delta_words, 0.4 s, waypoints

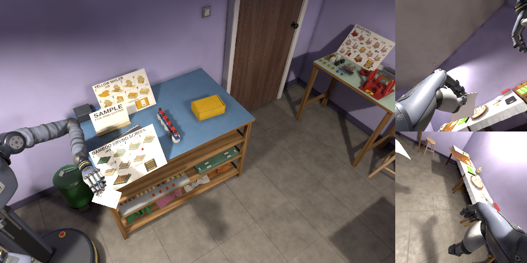R -607 1110 327, 0 100 0, 99 0 -13, 80, tips 15 -1 125, 21 95 126, 4 94 125, -13 95 122, -28 95 107. L -451 1123 655, 55 47 -69, -29 88 37, 0, tips 15 -40 123, 21 -51 125, 5 -52 124, -12 -49 121, -28 -49 109. Base. Camera 2397, 0 74 67, 100 0 0

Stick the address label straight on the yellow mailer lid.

R right 1 away 1 tipaway 0 close 1t500500500i500500500r500500500l500500500 L right 1 down 1 near 1 tipaway 0 open 1t503491497i499506498m500503498r500499500l500500500 B582501517
